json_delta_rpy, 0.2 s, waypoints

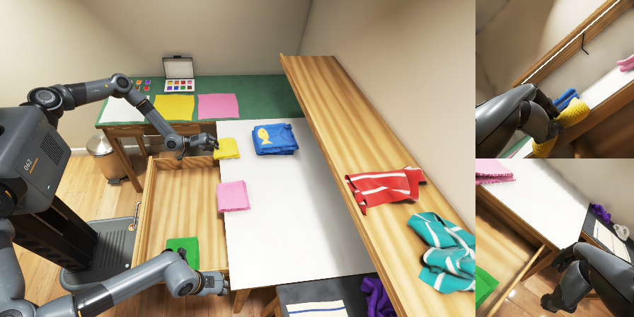R 627 -396 804, -17 1 -99, 99 -2 -17, 55, tips 17 11 123, 27 82 125, 6 83 124, -16 82 121. L 711 236 825, 77 -1 -64, -64 1 -77, 5, tips 17 -32 124, 24 -54 126, 6 -53 125, -13 -41 60. Base. Camera 656 -577 1721, 14 62 -77, 99 -15 5

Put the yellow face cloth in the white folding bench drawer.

{"right": {"position": {"x": 0.0, "y": 0.0, "z": 0.1}, "grip": 0.57, "thumb": {"thumb_x": -0.1, "thumb_y": 0.3, "thumb_z": 0.0}, "index": {"index_x": -0.2, "index_y": 0.0, "index_z": 0.0}, "middle": {"middle_x": 0.0, "middle_y": -0.1, "middle_z": 0.2}, "ring": {"ring_x": -0.2, "ring_y": 0.8, "ring_z": 0.7}}, "left": {"position": {"x": 0.6, "y": 0.0, "z": 12.2}, "rotation": {"roll": 0.0, "pitch": 3.0, "yaw": 0.0}, "grip": 0.00, "thumb": {"thumb_x": 4.7, "thumb_y": -41.2, "thumb_z": -20.6}, "index": {"index_x": -2.0, "index_y": 24.0, "index_z": -11.0}, "middle": {"middle_x": 0.0, "middle_y": 19.9, "middle_z": -12.0}, "ring": {"ring_x": 0.0, "ring_y": -1.0, "ring_z": -2.2}}}
